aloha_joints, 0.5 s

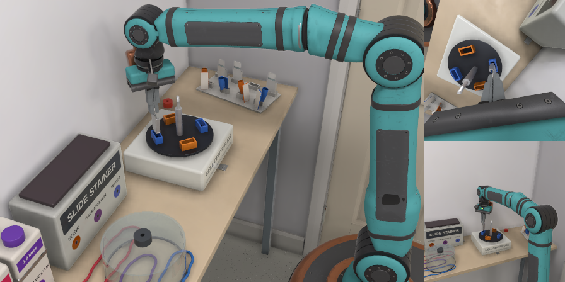R joints 8 3 94 0 83 49, 685 -92 183, 0 0 -100, 84 54 0, 0. Camera 343 1014 943, 14 -79 -60, -99 -17 0
[0.146, 0.056, 1.638, -0.001, 1.447, 0.852, 0.00]

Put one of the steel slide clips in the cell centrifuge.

[0.147, 0.058, 1.670, 0.000, 1.411, 0.851, 0.00]
